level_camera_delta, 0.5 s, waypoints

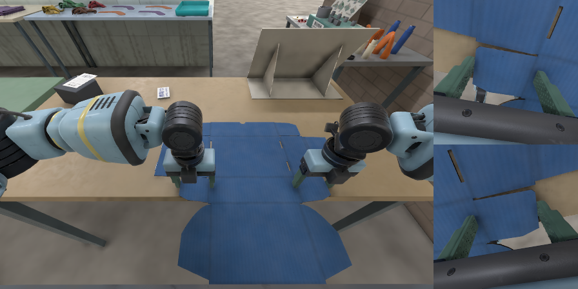R 265 413 221, 0 100 0, 100 0 0, 82. L -61 413 221, 0 100 -1, 100 0 0, 82. Base. Head 0 49. Camera 1255, 0 75 66, 100 0 0

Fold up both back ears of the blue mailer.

R484479500500500475498 L516478499501500525498 B500500500 E500500
